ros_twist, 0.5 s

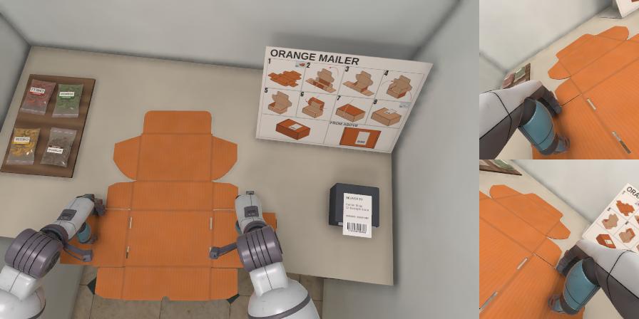R 919 -180 905, -11 -1 -99, 98 16 -11, 56, tips 21 20 153, 30 97 155, 6 96 154. L 858 240 907, -11 -2 -99, -99 -11 11, 55, tips 21 -20 153, 29 -95 154, 6 -96 154. Base. Camera 782 -181 1895, 31 4 -95, 12 -99 0

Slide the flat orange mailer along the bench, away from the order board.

right_twist: {linear: {x: -0.093, y: -0.058, z: 0.002}, angular: {x: 0.00, y: 0.00, z: -0.31}}
right_gripper: {position: 0.055}
right_thumb: {thumb_x: 0.000, thumb_y: 0.000, thumb_z: 0.000}
right_index: {index_x: 0.000, index_y: 0.000, index_z: 0.000}
right_middle: {middle_x: 0.000, middle_y: 0.000, middle_z: 0.000}
left_twist: {linear: {x: 0.024, y: -0.030, z: 0.000}, angular: {x: 0.00, y: -0.01, z: -0.18}}
left_gripper: {position: 0.056}
left_thumb: {thumb_x: 0.000, thumb_y: 0.000, thumb_z: 0.000}
left_index: {index_x: 0.003, index_y: 0.001, index_z: 0.000}
left_middle: {middle_x: 0.000, middle_y: 0.000, middle_z: 0.000}
cmd_vel: {linear: {x: 0.000, y: 0.000}, angular: {z: 0.000}}
